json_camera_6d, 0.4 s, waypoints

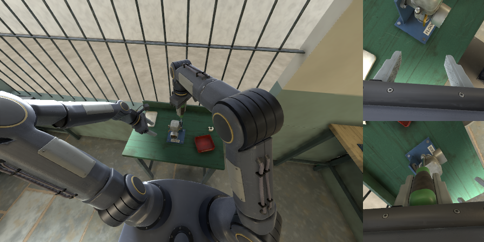R -1 -51 626, 0 61 79, -62 62 -48, 29. L -163 44 690, 47 40 79, 34 74 -58, 70. Base. Head 9 52. Camera 1534, 0 -61 -79
{"right": {"position": [-0.001, -0.051, 0.626], "rotation": [0.782, 0.494, -0.381, -0.624, 0.617, -0.480], "gripper": 0.029}, "left": {"position": [-0.163, 0.044, 0.690], "rotation": [0.815, -0.539, -0.214, 0.340, 0.742, -0.578], "gripper": 0.070}, "base": [0.000, 0.000, 0.000], "head": [0.155, 0.907]}

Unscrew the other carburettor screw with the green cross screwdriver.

{"right": {"position": [-0.001, -0.050, 0.629], "rotation": [0.984, -0.140, 0.107, 0.176, 0.774, -0.608], "gripper": 0.019}, "left": {"position": [-0.163, 0.044, 0.690], "rotation": [0.815, -0.539, -0.214, 0.340, 0.742, -0.578], "gripper": 0.070}, "base": [0.000, 0.000, 0.000], "head": [0.156, 0.907]}
